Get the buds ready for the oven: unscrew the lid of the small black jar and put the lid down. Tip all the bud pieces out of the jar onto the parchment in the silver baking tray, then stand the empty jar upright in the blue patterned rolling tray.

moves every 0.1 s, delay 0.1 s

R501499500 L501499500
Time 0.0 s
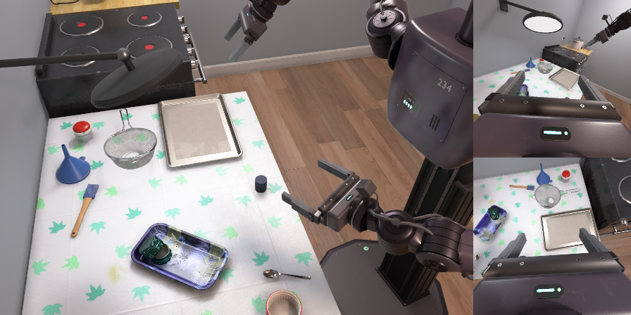C544 R494662536437577493486497599110e603610576 L535664405430509571570489571110e656650330

R502501499499501500500 L501502502
R504504496498502499500 L501506505499500500500
R506508493497504498500 L501513511498499499500
R508514488495507496460 L501520518498498499460
R511521483492510494460 L500529526497498498460
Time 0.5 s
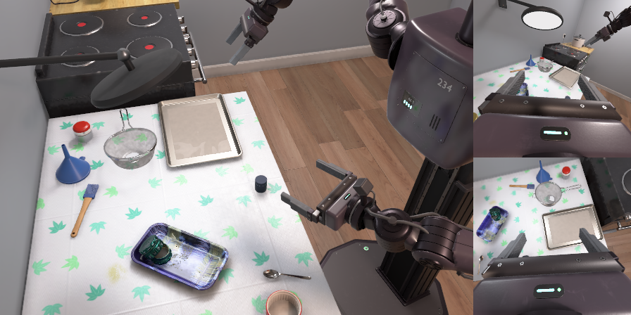C544 R495665534438578493491501600103e603610576 L534668409429511570569490572103e654652330

R514526478490513493460 L499537533495497497468
R517531475489516492500 L498542537494497497500
R519536472487519490500 L498545540495497497500
R520538469487521489500 L499546541495496496500
R520539469488522489500 L499545541494496496500
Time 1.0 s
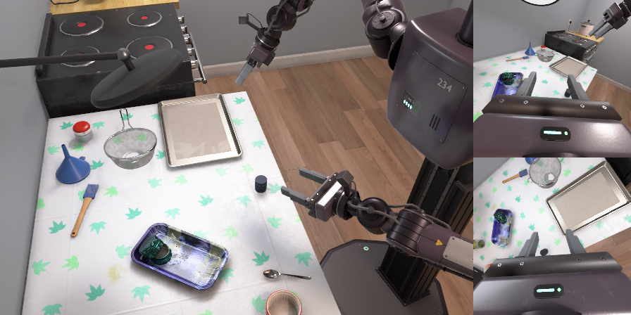C544 R503682520450586493522521595056e593613577 L533690428427521565565493576064e644666335

R520539470489523489500 L500545541494497496500
R520539470489524488500 L500545542495497496500
R520539470490525488500 L500543543495497496500e478531532
R520539470491526488500 L501542543494497496500e478529534
R520539470492527488500 L501542544494497496500e480528538
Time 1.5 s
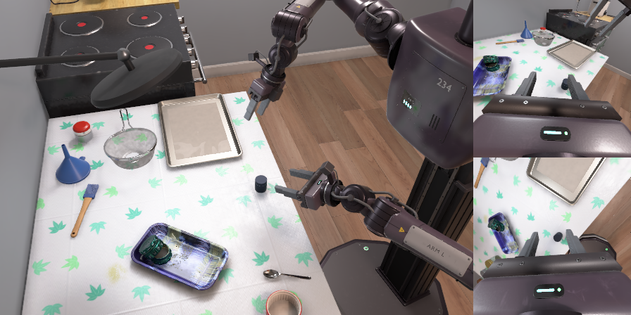C544 R515706502469595494570527566056e567631572 L532718454425534556559497581064e629688353

R520538471494527488500 L502541545495497496500
R519535473495526489500e470536477 L501541542496497497500
R517532476496525491500e475526477 L500543537496497497500
R514526480498521492500e479518480 L498540528497498498500
R511520484499516493500e484513484 L497534518499499499500
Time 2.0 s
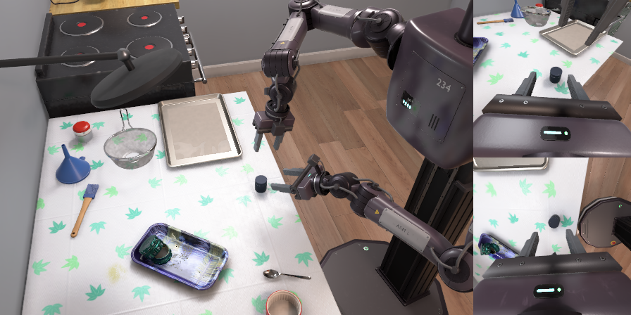C544 R523724490484599496595516528056e553646563 L531739475425543550555500583064e623698372

R508514489499512496500e489506487 L497526509
R506508493500508498500e493503493 L499517504
R503503496500504499500e496501496 L500508501
L501502500
hold
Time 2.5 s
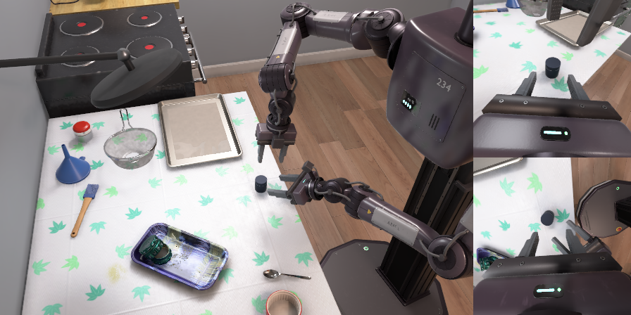C544 R526730485490599498599510512056e548650557 L529750479425543549555500584064e621701381

L501499500
hold
R502499500
hold
L502498499
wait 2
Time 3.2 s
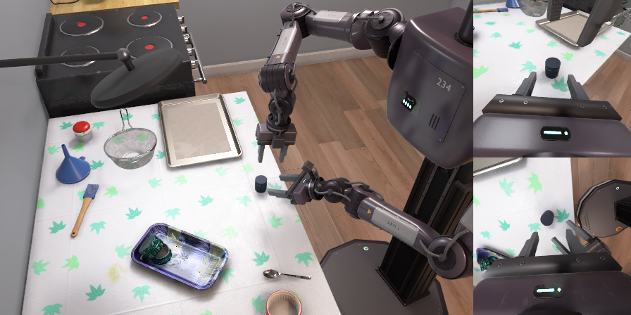C544 R526730486490599498599510512056e548650557 L530749479425543549555500584064e621701381

R501500499500501500490 L500499500499500500500
R500501499499505499500 L498501501
R499503500498512499500e498495499 L496504504500500499500
R496506500498523498500e495492498 L491508507
R494508500497533498500e496497497 L486512510
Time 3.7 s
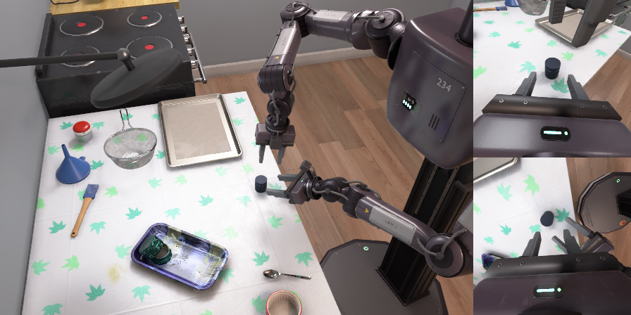C544 R525731486491600497600509498046e548649557 L528751480425544549555500584064e620701382

R493511500497540497500e497504496 L484514512
R494513500498544497500e496508494 L484514511
R494514500498546497500e496508493 L488510508
R495515499498547497500 L492507505
R496515499498547497500 L495505503
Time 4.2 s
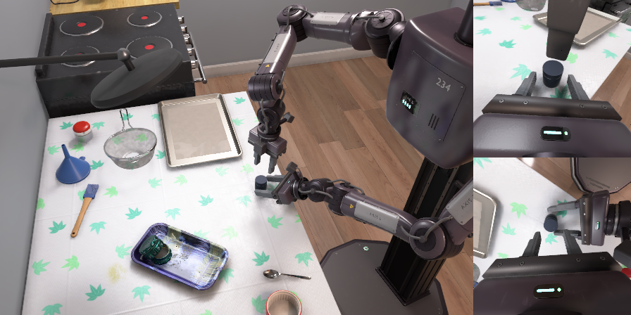C544 R521738486495600499568502427046e545650554 L519758486425544549555500584064e614701393

R497514500499546497500 L497503503500500500460
R498514501500543498500 L499502501499500500460
R499513500500538498500 L500500501500500500460
R501510499500527499500
R502506500500516499500
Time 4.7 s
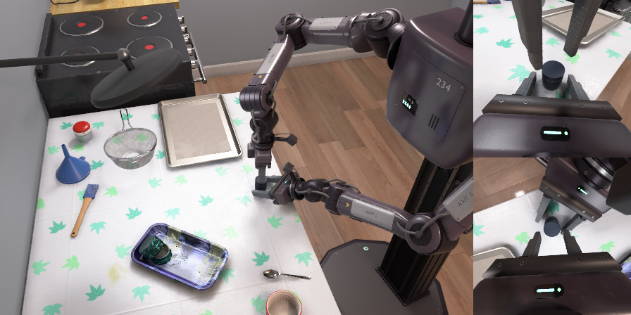C544 R519746486500600500496500400046e545655551 L518760487425545549555500584061e613701396

R501502499500508500500 L502499499500500501460
L502499499500500501461
hold
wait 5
R502498500
hold
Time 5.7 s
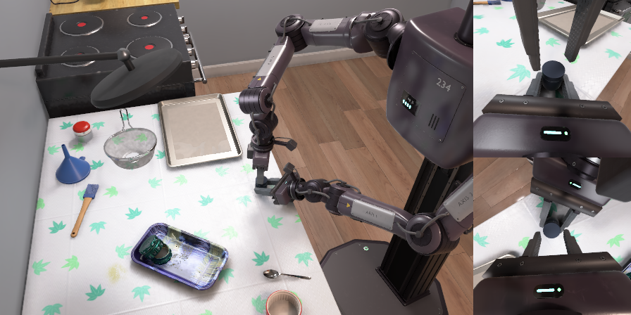C544 R519748486500600500486500401046e545657551 L518759487425544549555500584038e613701396

R502498499
hold
hold
R501502500
R502504500
R502508500
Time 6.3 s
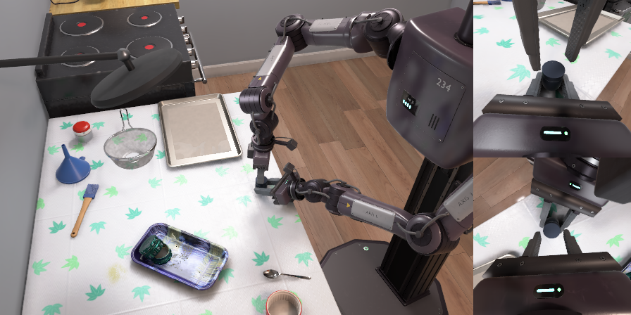C544 R519748486500600500486500401046e545657551 L518759487425544549555500584038e613701396

R502510500
R502509501
R501505500500500500500
R501502500
hold
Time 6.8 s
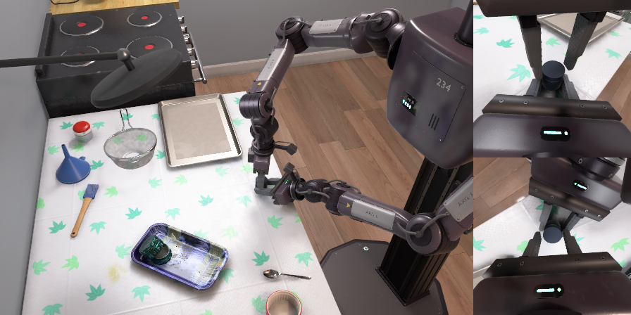C544 R520752486500600500486500401046e545658550 L518759487425544549555500584038e613701396

hold
R501499500500500500460
R501499500500500500460
R501499500500500500460
hold
R501499500500500500462
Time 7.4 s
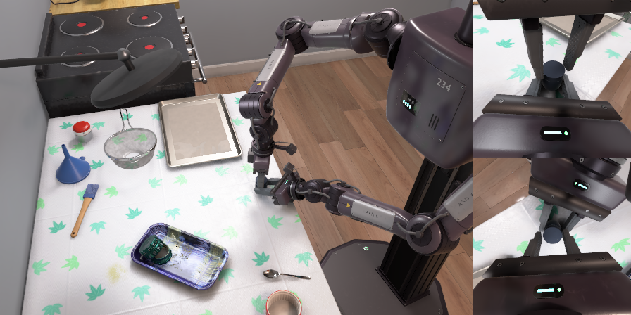C544 R520752486500600500486500401038e545658550 L518759487425544549555500584038e613701396

hold
R501499500500499500500
R501499500500492500500
R501499500500483500500e497496498
R502499500500468501500 L501499499500500500500
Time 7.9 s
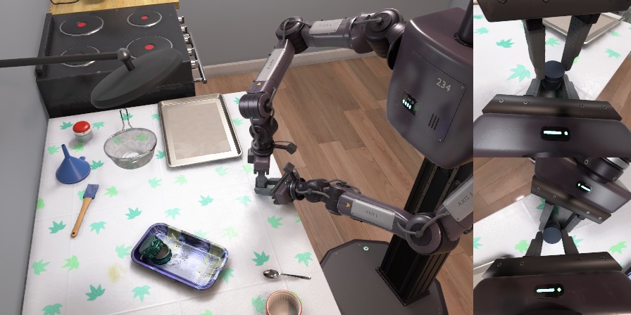C544 R520752486500600500495500400038e545658550 L518759487425544549555500584038e613701396

R502499500500455501500
R501499500501449500500
R501499500501448500500
R501499500500447500500
R502499500500447500500
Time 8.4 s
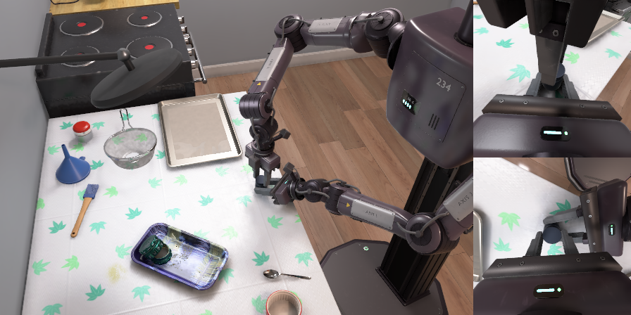C544 R520752486500600500573500432038e544656550 L518759487425544549555500584038e613700396

R502500500500448500500e496494498
R501500500500448500500
R501500500500448500500
R501500500500448500500
R501500500500447500500
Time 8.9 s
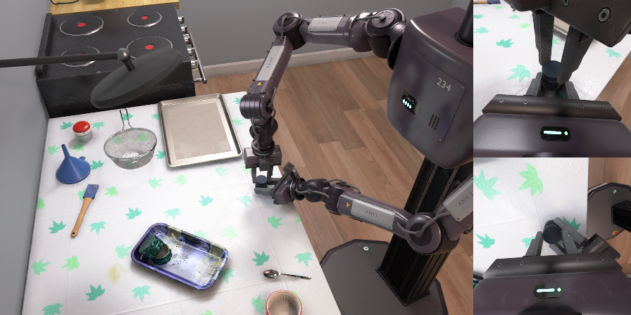C544 R520752486500600500597500523038e542654549 L518759487425545549555500584038e613700396

R501500500500447500500
R501500500500448500500
R501500500500448500500e496494498
R501500500500447500500
R501500500500448500500
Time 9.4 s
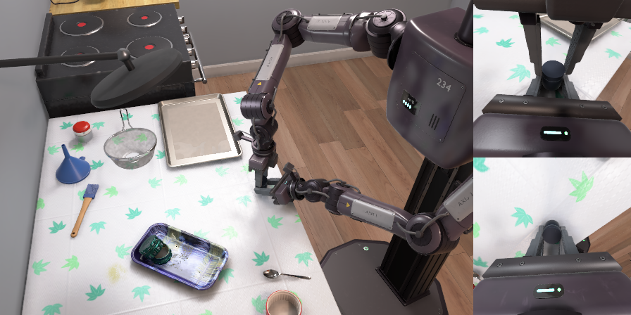C544 R520752486500600500533500594038e541652549 L518760487425545549555500584038e613701396

R502500500500448500500
R502500500500448500500
R502500500500448500500
R501500500500447500500
R501500500500447500500e496494496
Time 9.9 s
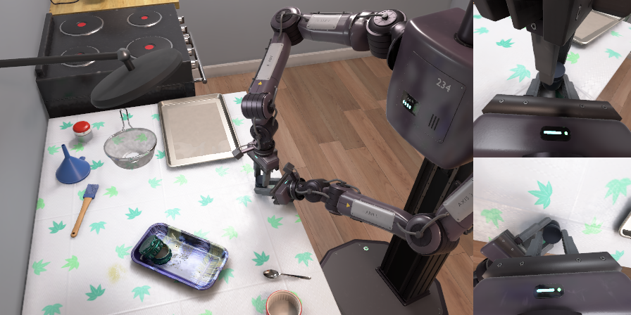C544 R520752486500600500440500580038e541650549 L518760487425544549555500584038e613701396

R501500500501448500500
R501500500501448500500
R502500500500448500500
R502500500500447500500
R502500500501449500500
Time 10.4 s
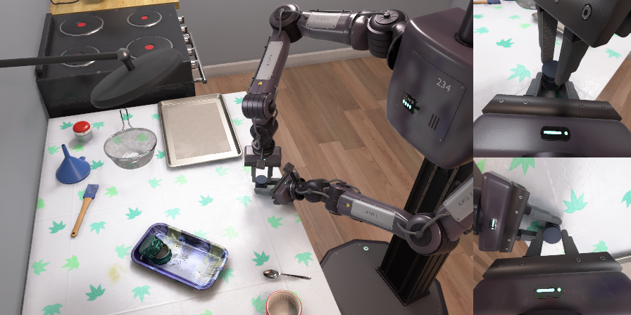C544 R520752486500600500400500493038e539647548 L518759487425544549555500584038e613701396

R501500500501457500500
R501500500500466500510
R501500500500481500508
Re497497496
R501500499
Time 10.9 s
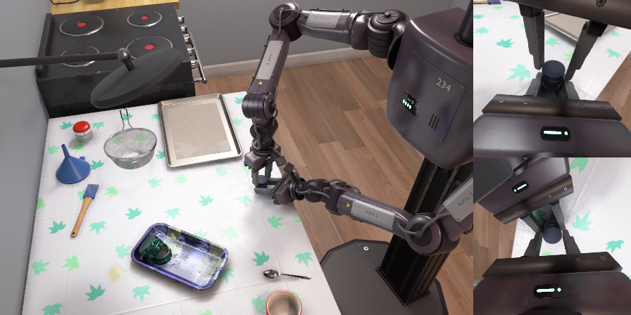C544 R520752486500600500422500437048e538645547 L518759487425544549555500584038e613701396

R501499499500501500500 L501499500
R502498499500508500500
R501497499500517500500
R501498499500530500500
R501499500500542500500
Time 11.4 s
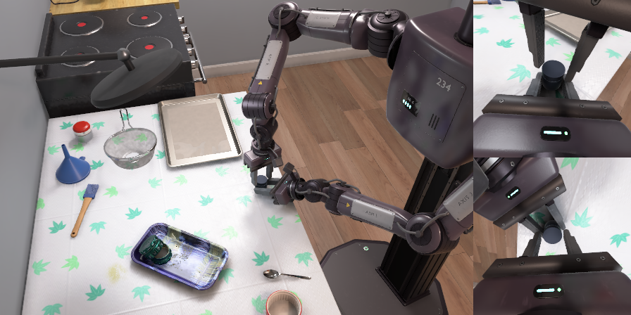C544 R520752486500600500412500453046e538645547 L518759487425544549555500584038e613700396

R501499500500548500500
R501499500500549500500
R501499500500549500500
R501499500500548500500
R501499499500548500500
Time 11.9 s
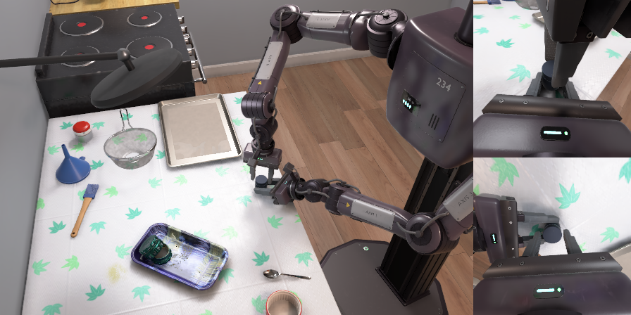C544 R519752486500600500408500539046e540648548 L518759487425544549555500584038e613700396

R502500499501549500500e499502499
R502500500501549500500
R501499499500548500500
R501499500500548500500
R501499500500548501500
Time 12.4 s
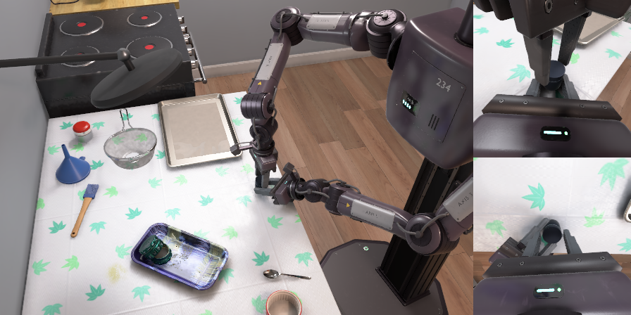C544 R520752486501600500475500597046e541650549 L518759487425544549555500584038e613701396

R501499500500549501500
R501499499500548500500
R501499499500540500500e499501498
R501499499500530500500
R502499499500517500500
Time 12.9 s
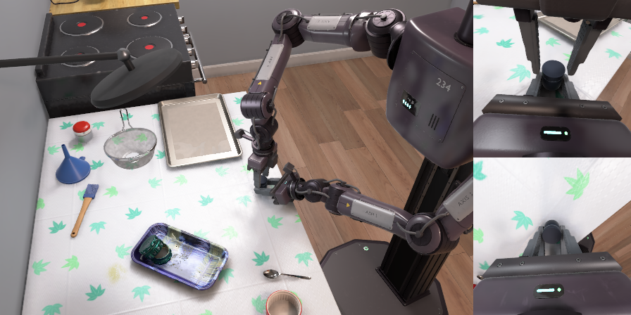C544 R519752486500600500559500581046e542652549 L518759487425544549555500584038e613701396

R502499500
hold
R501499500500500500460
R501499500500500500460
R501499500500500500460
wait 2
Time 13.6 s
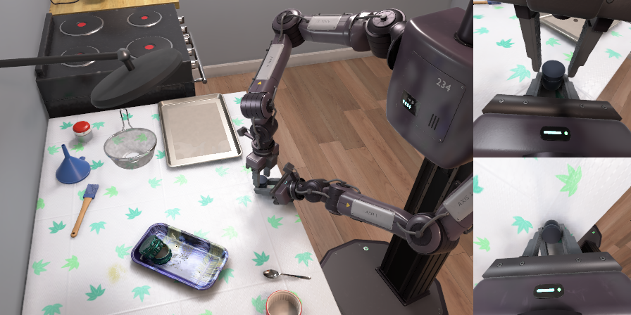C544 R520752486500600500563500578046e542652549 L518759487425544549555500584038e613701396

R501500499500500500490
R501499499500500500490
R502499500500500500490
hold
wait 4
R501499500501492500500
